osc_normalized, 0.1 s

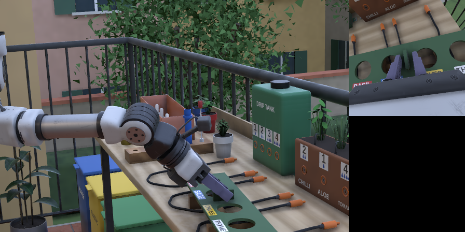R 709 -572 62, 72 -5 -69, -8 -100 -1, 27. Base. Camera 341 -1628 467, 24 95 -21, 96 -26 -5

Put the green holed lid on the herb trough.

[0.000, 0.000, -0.003, 0.000, -0.007, 0.000, 0.51, 0.000, 0.000, 0.000]
